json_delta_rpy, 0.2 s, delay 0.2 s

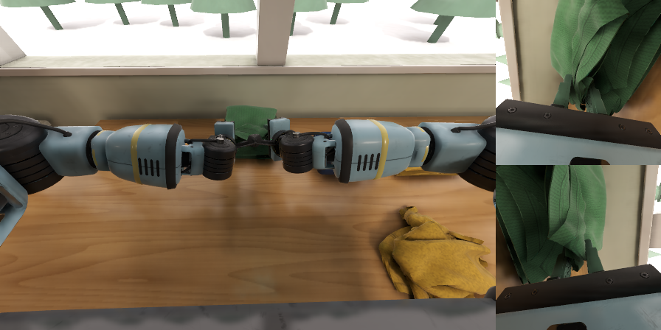R 656 -78 72, 89 19 -41, 40 9 91, 23. L 646 46 73, 91 -5 -41, -41 2 -91, 23. Base. Head -1 50. Camera 218 -2 417, 65 -2 -76, -2 -100 0

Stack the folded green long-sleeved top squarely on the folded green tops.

{"right": {"position": {"x": -3.7, "y": -0.2, "z": 3.2}, "grip": 0.22}, "left": {"position": {"x": -3.1, "y": 0.0, "z": 2.5}}}
